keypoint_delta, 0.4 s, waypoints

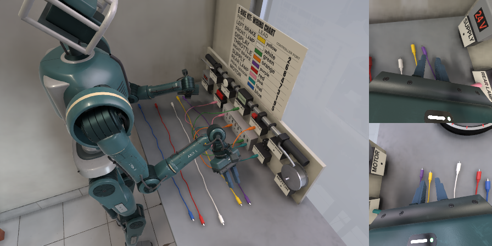R 188 810 504, 36 82 -46, -78 -1 -62, 23. L 19 827 1081, 1 76 65, 100 1 -3, 23. Base. Camera 908, 0 70 71, 100 0 0

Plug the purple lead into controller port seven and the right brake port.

R552509513481501479472501493 L514514522458510494460510470 B500500500
